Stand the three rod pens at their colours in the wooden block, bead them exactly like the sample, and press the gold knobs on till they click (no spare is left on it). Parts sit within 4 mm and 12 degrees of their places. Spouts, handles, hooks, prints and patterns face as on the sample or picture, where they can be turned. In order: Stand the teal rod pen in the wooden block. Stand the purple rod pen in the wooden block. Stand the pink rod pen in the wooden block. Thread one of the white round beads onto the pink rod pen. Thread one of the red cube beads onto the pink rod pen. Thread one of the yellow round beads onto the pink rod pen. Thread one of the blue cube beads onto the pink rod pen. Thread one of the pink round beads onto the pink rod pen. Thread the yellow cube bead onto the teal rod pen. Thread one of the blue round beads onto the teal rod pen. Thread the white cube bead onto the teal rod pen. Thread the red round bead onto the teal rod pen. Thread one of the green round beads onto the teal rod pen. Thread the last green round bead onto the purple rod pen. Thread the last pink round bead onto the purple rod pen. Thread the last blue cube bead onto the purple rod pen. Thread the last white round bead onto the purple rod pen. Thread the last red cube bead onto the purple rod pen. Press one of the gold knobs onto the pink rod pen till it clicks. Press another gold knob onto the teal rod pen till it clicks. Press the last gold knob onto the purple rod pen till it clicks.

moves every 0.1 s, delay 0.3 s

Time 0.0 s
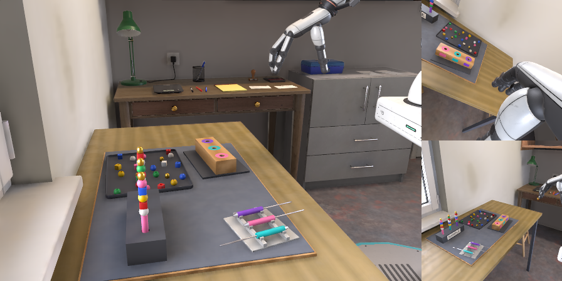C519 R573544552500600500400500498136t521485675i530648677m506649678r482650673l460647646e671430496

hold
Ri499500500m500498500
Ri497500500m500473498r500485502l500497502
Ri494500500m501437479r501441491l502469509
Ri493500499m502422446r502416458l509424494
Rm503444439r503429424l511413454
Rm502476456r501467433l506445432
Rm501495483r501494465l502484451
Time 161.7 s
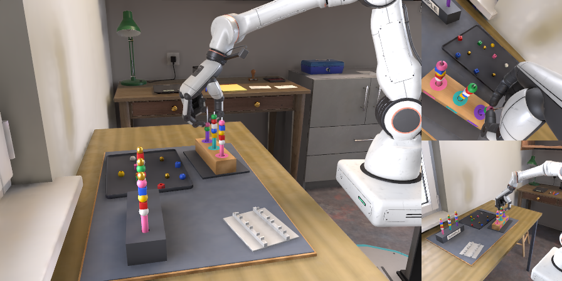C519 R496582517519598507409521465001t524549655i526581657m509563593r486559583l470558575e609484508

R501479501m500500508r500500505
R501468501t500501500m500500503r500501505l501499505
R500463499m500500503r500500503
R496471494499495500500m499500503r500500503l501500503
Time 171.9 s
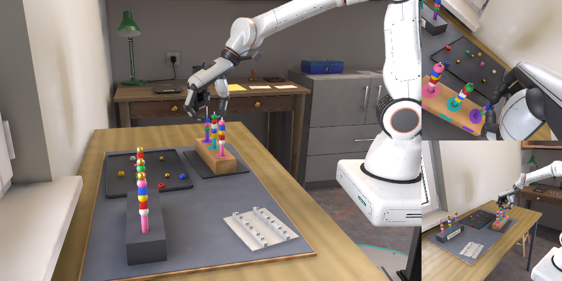C519 R496579519500600500404500471004t524549654i526584656m509564589r486561580l469560572e620482506

R481472495m500500509r500498506l501499504
R463489490m500500508l500500503
R454506488500499499500m500500503r500500503l501500502
R453515488m500500503
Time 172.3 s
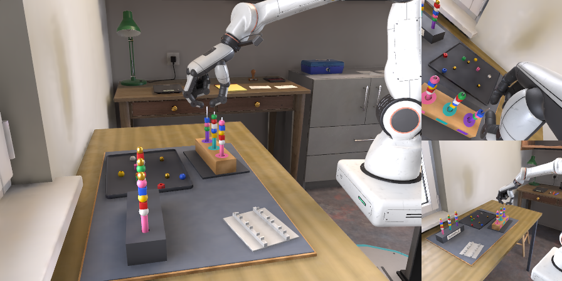C519 R495566518499600500404499471006t524547654i526586656m509563596r486559583l469557576e623481505

R455524488500499501500m500500503r500500503l501500502
R459530489r500500503l500500502
R461534489499499502500r500500503l500500502
R461535490m500500501r500500503l500500502
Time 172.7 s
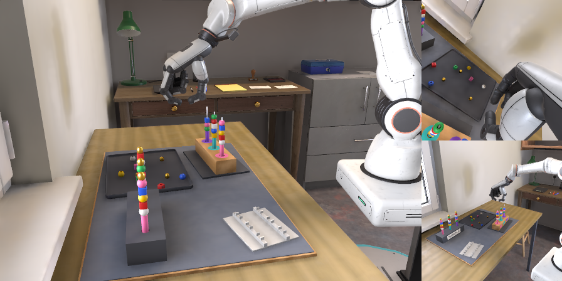C519 R477566514501600500404501471006t524547654i525587656m509562602r486558589l469556581e606485508

R461535489500499502500
R462533490l501499501
R465532490l501499501
R469528491
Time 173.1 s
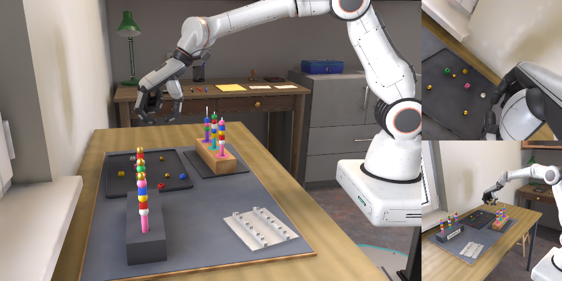C519 R459580509502600500405501469006t524547654i525587656m509562605r486557593l469556583e588494509

R478519494500499502500
R486512497
R494506498
R499502499
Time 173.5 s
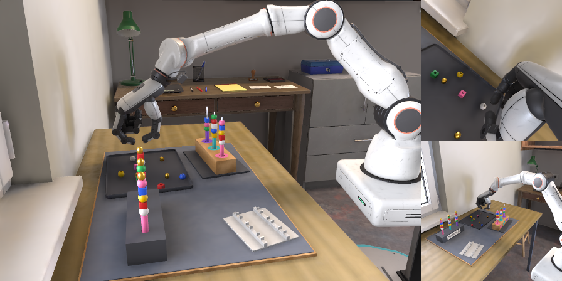C519 R444594505501600500405501468006t524547654i525587656m509562605r486557594l470556584e573506509

hold
hold
R501503499
R501507497
